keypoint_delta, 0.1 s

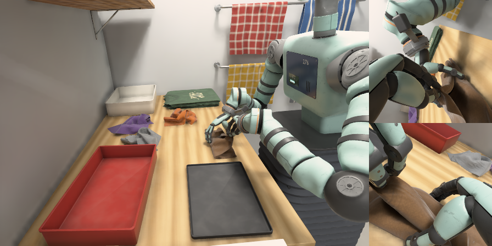R 126 456 785, 3 93 -38, -99 -1 -10, 70, tips 13 0 104, 18 80 105, 4 84 105. L 158 398 725, -37 86 34, -2 36 -93, 0, tips 13 -37 103, 19 -45 104, 4 -44 104. Base. Camera 1258, -2 43 90, 100 5 0

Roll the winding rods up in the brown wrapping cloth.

R499501499512500501491501499t499491499i500508499m499504500 L490501497514504504513503504t503479489i497514493m500507497 B500500500
